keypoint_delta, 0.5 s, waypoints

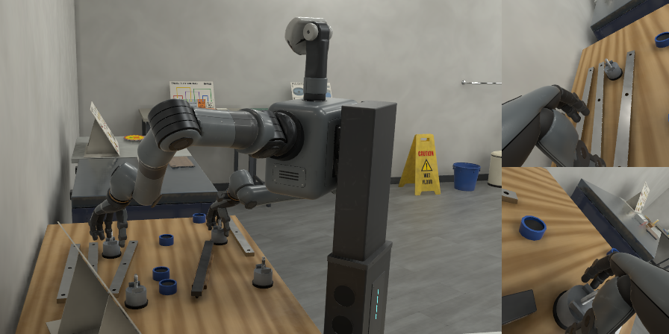R -95 662 1923, 0 100 1, -62 0 78, 69, tips 16 4 124, 27 89 125, 6 89 125, -16 89 121. L -372 553 1509, 0 100 0, 70 0 -71, 67, tips 17 -5 124, 27 -89 125, 6 -89 125, -16 -89 121. Base. Camera 712, 1 22 98, 100 -3 0

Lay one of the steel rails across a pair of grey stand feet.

R521410555519499510484501488t500500500i500499501m500500500r500500500 L495555586508501554493500469t500493500i499509500m500508500r500508500
